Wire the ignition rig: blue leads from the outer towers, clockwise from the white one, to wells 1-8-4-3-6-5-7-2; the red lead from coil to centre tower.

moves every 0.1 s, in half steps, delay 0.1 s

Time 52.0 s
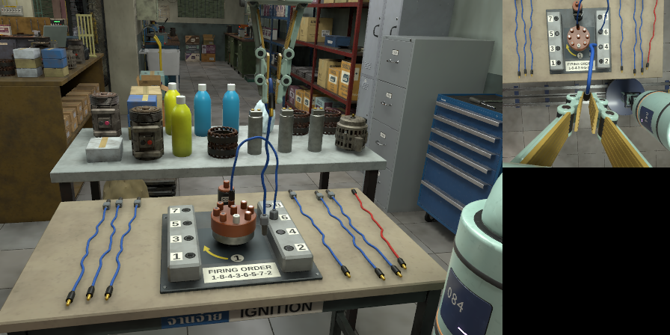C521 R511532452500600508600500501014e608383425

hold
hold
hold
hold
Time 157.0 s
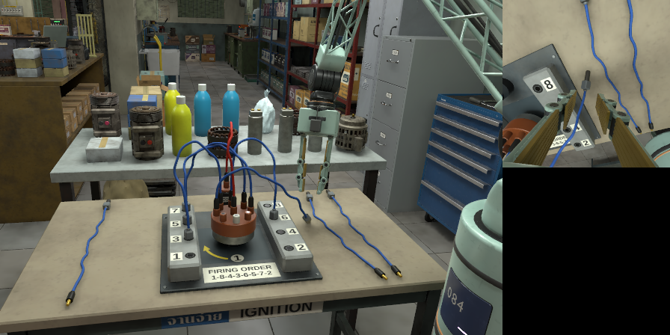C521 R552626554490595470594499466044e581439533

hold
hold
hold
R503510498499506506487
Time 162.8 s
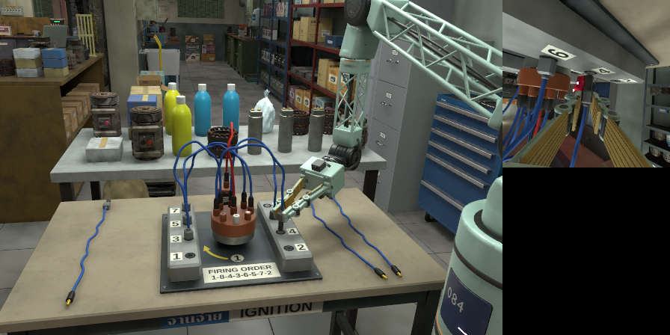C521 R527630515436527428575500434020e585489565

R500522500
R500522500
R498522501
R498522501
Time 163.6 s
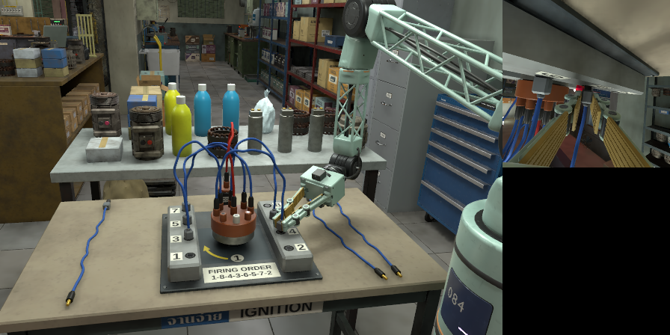C521 R527637514435527429574501433020e584497567

R496526498
R496518498
R497508500502502499500
R498498501500502500500
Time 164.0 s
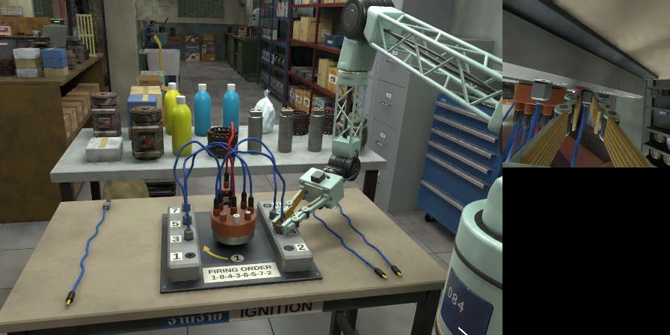C521 R527639514436527428575500433020e584498567

R500496503
hold
hold
R498496501500500500516
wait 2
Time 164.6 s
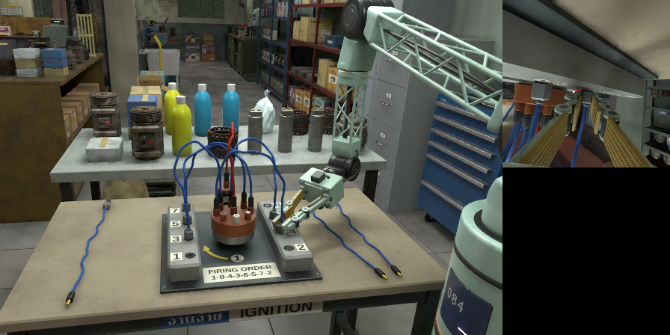C521 R527639514436527428575500433022e584498567

hold
R510494510
R525482526
R549470543
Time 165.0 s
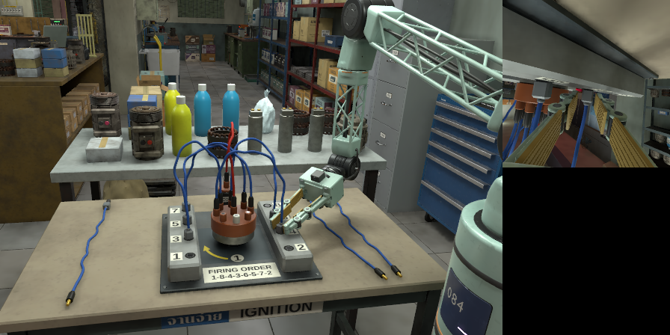C521 R527638515436527428574500433036e585497567

R571464551
R582468537502490499500
R583482506505476496500
R570500476508464494488
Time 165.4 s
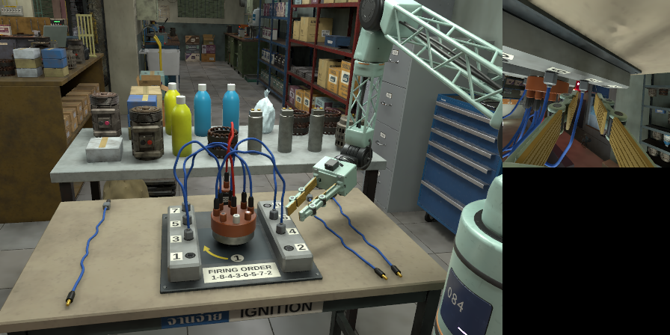C521 R541631524437528428575501434036e598491569

R558508460508460494500
R547514453509458493500
R545516450509456493500
R543514448511456494500
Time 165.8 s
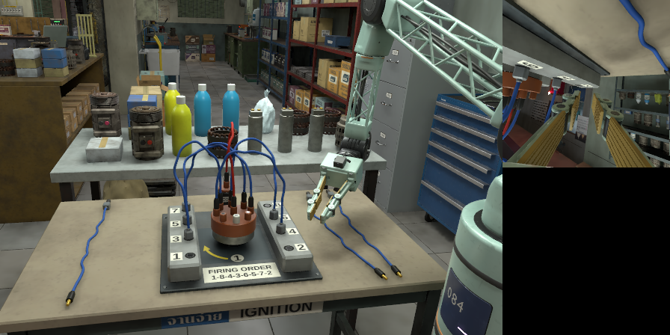C521 R554632518457534417589501454024e596487567

R543512448511458494500
R547508450512458496500
R550506451512458496500
R553504454513456497500
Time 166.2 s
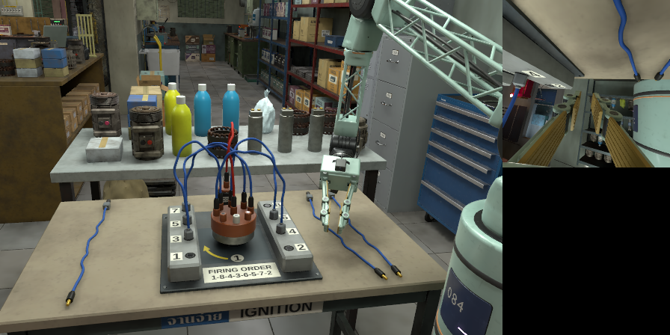C521 R563634507481542411598501480025e586483563

R554500455513456497500
R555496460513458497500
R558492460512458499500
R562496462512456499500
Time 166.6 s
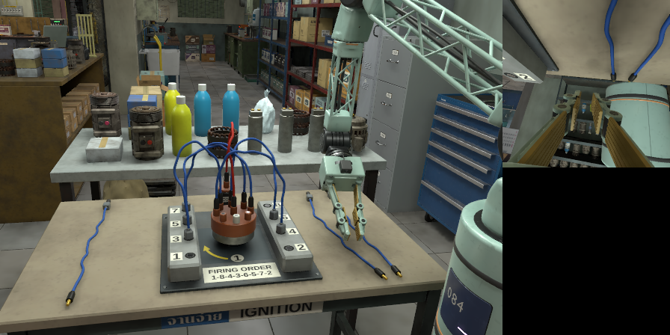C521 R575634498506550413600501507025e577476556

R563506461513456500500
R554526465510464500500
R534544478506476501500
R514546492
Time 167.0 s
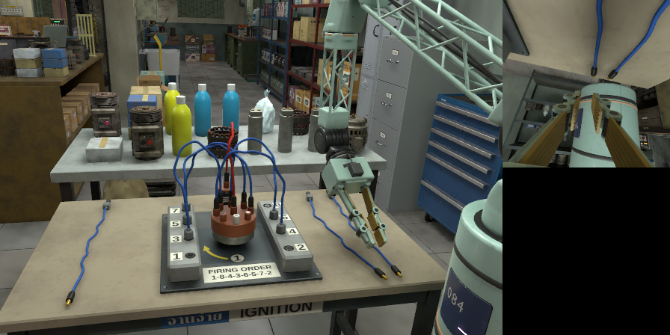C521 R587636490527556422594501533025e568470549

R505526496502494499500
hold
hold
hold
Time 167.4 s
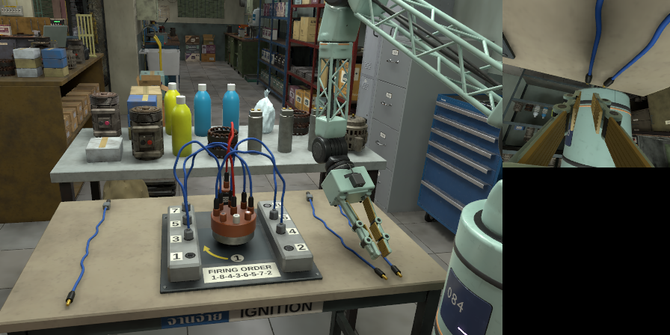C521 R589642489531557424592500538024e565476550

R500516497
R500532497502502499500
R500542497
R502540499
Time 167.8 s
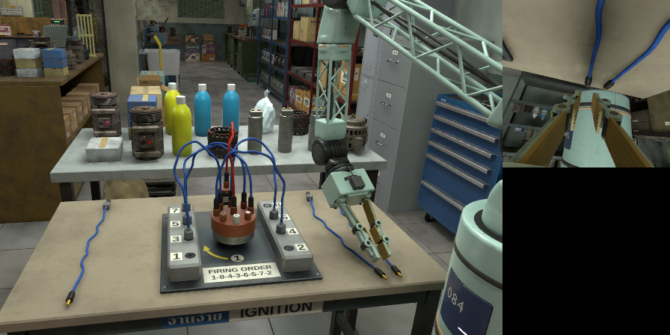C521 R589645489531557424593500538024e564478551

R500534500
R500528500
R500514500
hold
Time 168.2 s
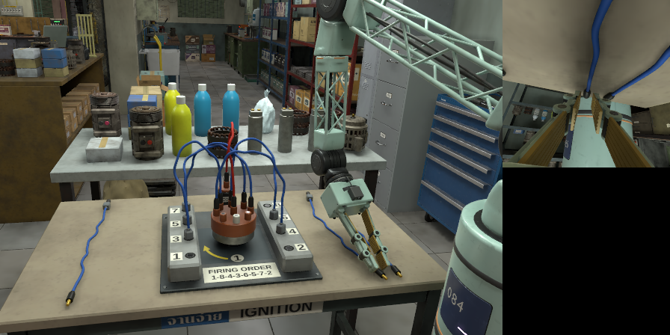C521 R590652489531557424593500538024e563486554

R500500500
R500500500501500502475
hold
hold
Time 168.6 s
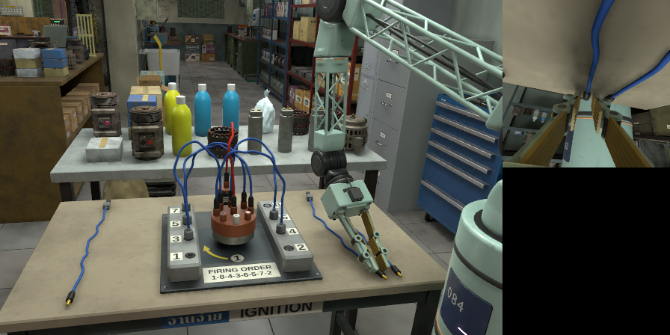C521 R589653489531557424593500538024e563486554

hold
hold
hold
hold
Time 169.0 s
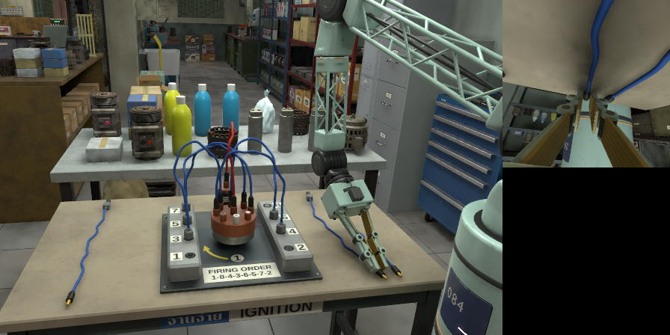C521 R590653489531558424593500537014e563486554

hold
R500472500
R497442500502500499500
R490414500507502502500
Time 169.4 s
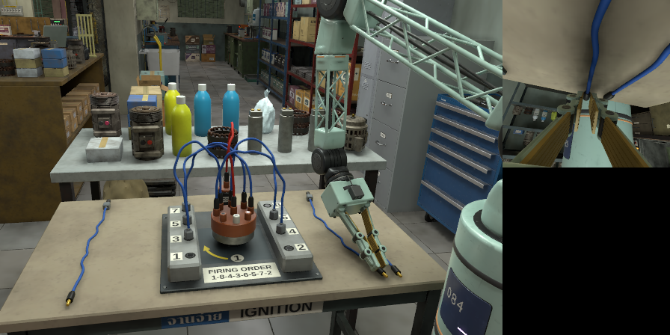C521 R589649489531558424593500537014e563484554

R483404501510502503500
R478406502512504506500
R473414501515506506500
R470420501519508508500
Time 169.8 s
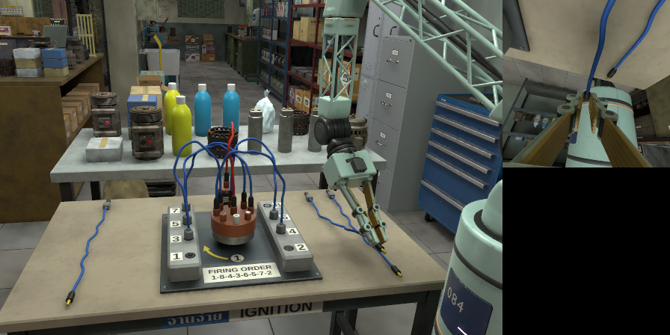C521 R586630489527566430593499536014e567460542

R469424499521508507500
R469426499522508508500
R468428502522508508500
R467428500522508508500
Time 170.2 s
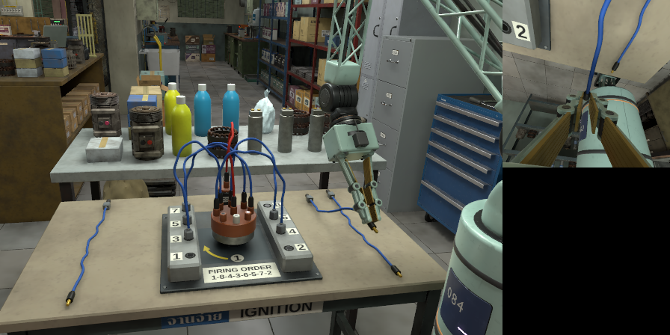C521 R579614489520579441595499531014e573435523

R466428499523508507500
R462428500523510507500
R450430501526510507500
R440432504529510508500
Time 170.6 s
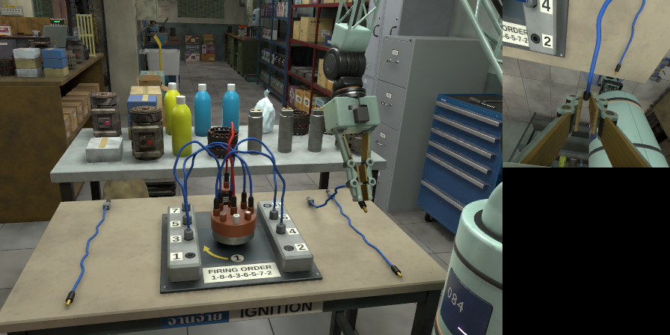C521 R572599489512589456597499524014e580413501

R423442502532510508500
R407454504535510508500
R397472507535510508500
R397486507535510508500
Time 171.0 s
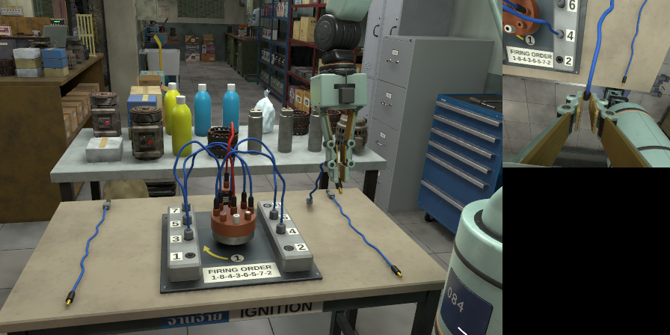C521 R555588490506597478598498517014e584399475

R407496507530510509500
R420498505527508509500
R428500506525506509500
R432502505523506507500
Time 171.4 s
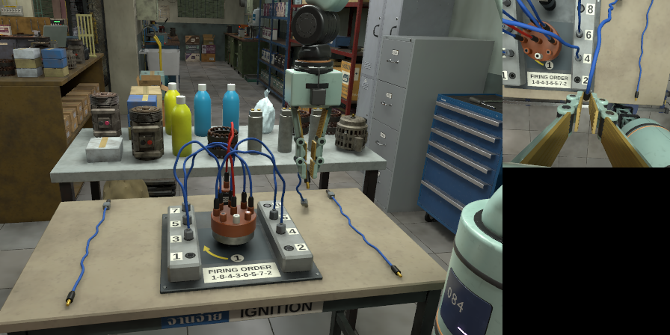C521 R536587491502600499599498511014e578397461

R435504505522506506500
R440504504522506503500
R441502503522506503500
R440504504522506503500
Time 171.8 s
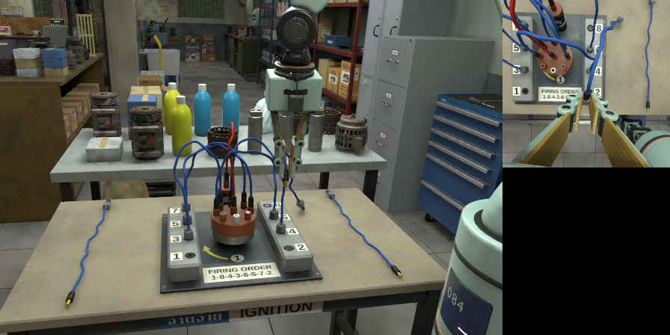C521 R523587492500599515600499506014e571398455

R438506505522504503500
R438508505522504503500
R435510505522506503500
R425516505527508502500
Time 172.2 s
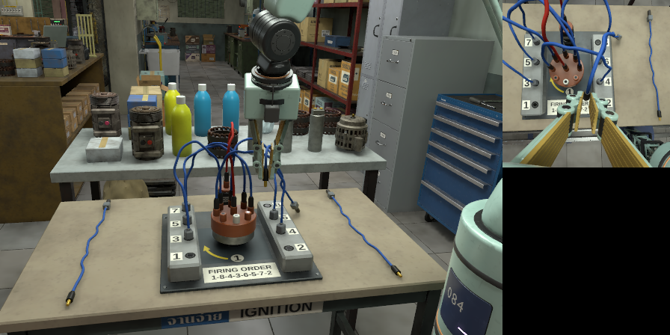C521 R510588492500596529600499502014e561401449

R414524507531508501500
R409536510534508501500
R411550516536508500500
R424566524531506501500
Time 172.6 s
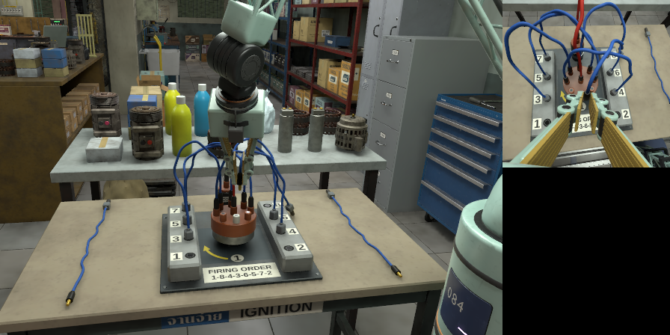C521 R493595494503588548600499495014e542411443

R449578529521502501500
R476578534512500503500
R493564531
R502544522
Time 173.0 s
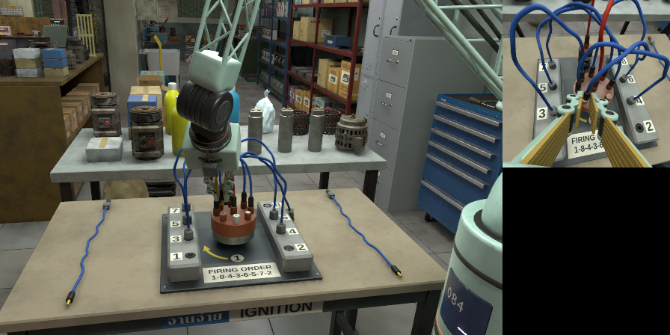C521 R483610499506581559600499492014e520430441

R506520511
hold
R503500500
hold
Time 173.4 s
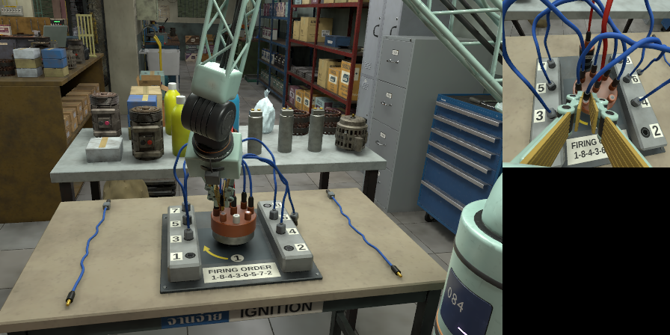C521 R483614501504581559600500493014e517434444

hold
hold
R501506502
R501514502497500500500
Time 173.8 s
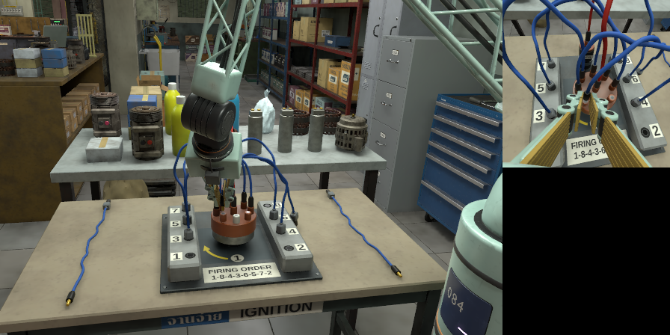C521 R483614501504581559600500492014e517434444

R500520503
R501520502
R500520500
R500520500
